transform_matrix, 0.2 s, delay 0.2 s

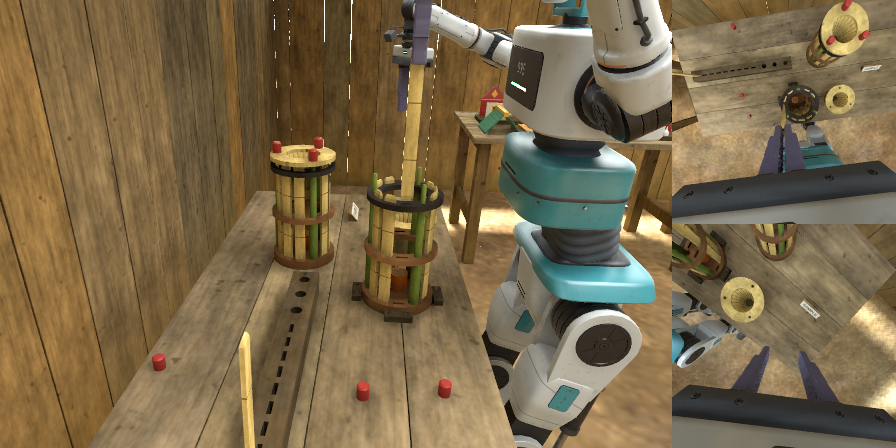R 321 -429 349, 0 0 -100, 51 -86 0, 54. L 344 68 532, 0 0 -100, 1 -100 0, 5. Base. Camera 419 957 608, 7 -91 -41, -100 -8 2
right matrix: 0.859 0.512 0.002 0.321 0.512 -0.859 -0.004 -0.429 0.000 0.004 -1.000 0.349; gripper: 0.054
left matrix: 1.000 0.008 0.000 0.344 0.008 -1.000 0.002 0.068 0.000 -0.002 -1.000 0.532; gripper: 0.005
base: 0.000 0.000 0.000

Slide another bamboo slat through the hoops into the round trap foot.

left matrix: 1.000 0.008 0.001 0.344 0.008 -1.000 0.002 0.068 0.001 -0.002 -1.000 0.508; gripper: 0.000
